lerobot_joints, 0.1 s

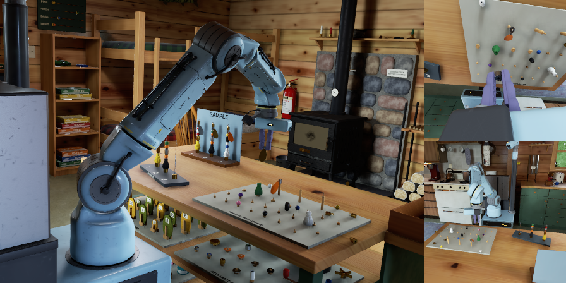R joints 25 36 41 85 -48 81 -22, 605 1 168, -1 -1 -100, 32 -95 0, 11. Torso joints 464. Base. Camera -427 -871 432, 67 72 -19, 74 -67 6
{"j1.pos": 25.2, "j2.pos": 35.7, "j3.pos": 41.0, "j4.pos": 85.3, "j5.pos": -47.8, "j6.pos": 81.4, "j7.pos": -22.2, "grip.pos": 15, "t1.pos": 464.5, "forward.pos": 0.0, "left.pos": 0.0, "turn_left.pos": 0.0}

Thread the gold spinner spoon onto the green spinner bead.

{"j1.pos": 21.6, "j2.pos": 34.6, "j3.pos": 45.3, "j4.pos": 88.3, "j5.pos": -49.2, "j6.pos": 81.3, "j7.pos": -23.8, "grip.pos": 11, "t1.pos": 465.2, "forward.pos": 0.0, "left.pos": 0.2, "turn_left.pos": 0.0}
